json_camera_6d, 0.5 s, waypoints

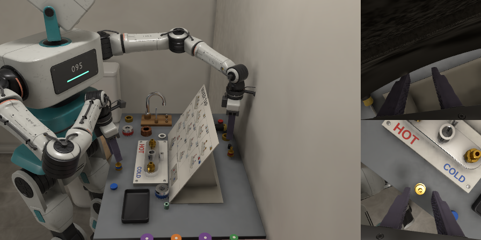R -248 133 1209, 13 78 61, 53 47 -71, 43. L 201 52 1270, -2 85 53, -19 52 -83, 44. Base. Camera 840, 3 -85 -53
{"right": {"position": [-0.248, 0.133, 1.209], "rotation": [0.838, -0.418, 0.351, 0.529, 0.466, -0.709], "gripper": 0.043}, "left": {"position": [0.201, 0.052, 1.270], "rotation": [0.981, 0.119, -0.154, -0.193, 0.516, -0.835], "gripper": 0.044}, "base": [0.000, 0.000, 0.000]}

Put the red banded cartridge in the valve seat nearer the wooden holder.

{"right": {"position": [-0.249, 0.134, 1.209], "rotation": [0.837, -0.421, 0.351, 0.531, 0.468, -0.707], "gripper": 0.043}, "left": {"position": [0.218, 0.107, 1.317], "rotation": [0.976, 0.099, -0.196, -0.219, 0.513, -0.830], "gripper": 0.044}, "base": [0.000, 0.000, 0.000]}
